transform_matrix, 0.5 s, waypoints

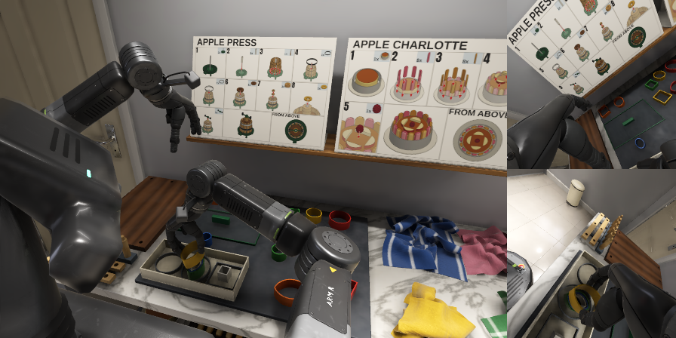R 433 110 952, 0 -20 -98, 0 98 -20, 44, tips 15 17 124, 24 76 126, 6 76 125, -10 42 56, -22 42 51. L 554 153 1205, 0 0 -100, -100 0 0, 96, tips 15 12 123, 23 -106 124, 6 -106 125, -10 -40 66, -21 -39 60. Base. Camera -76 -231 1505, 83 27 -48, 30 -95 -2
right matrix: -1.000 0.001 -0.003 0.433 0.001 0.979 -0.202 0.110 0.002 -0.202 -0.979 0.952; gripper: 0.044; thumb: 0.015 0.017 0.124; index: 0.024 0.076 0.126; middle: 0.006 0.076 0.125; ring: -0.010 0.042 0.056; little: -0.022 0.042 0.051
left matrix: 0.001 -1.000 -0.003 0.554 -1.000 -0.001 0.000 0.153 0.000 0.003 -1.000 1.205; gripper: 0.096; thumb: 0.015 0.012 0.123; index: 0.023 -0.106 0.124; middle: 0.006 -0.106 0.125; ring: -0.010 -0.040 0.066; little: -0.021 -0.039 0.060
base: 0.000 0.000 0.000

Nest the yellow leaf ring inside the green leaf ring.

right matrix: -1.000 -0.002 -0.002 0.433 -0.002 0.980 -0.198 0.111 0.002 -0.198 -0.980 0.947; gripper: 0.029; thumb: 0.016 0.035 0.121; index: 0.023 0.067 0.124; middle: 0.006 0.067 0.123; ring: -0.010 0.042 0.057; little: -0.021 0.042 0.051
left matrix: 0.001 -1.000 -0.003 0.554 -1.000 -0.001 -0.001 0.153 0.001 0.003 -1.000 1.205; ring: -0.010 -0.041 0.066; little: -0.021 -0.039 0.059
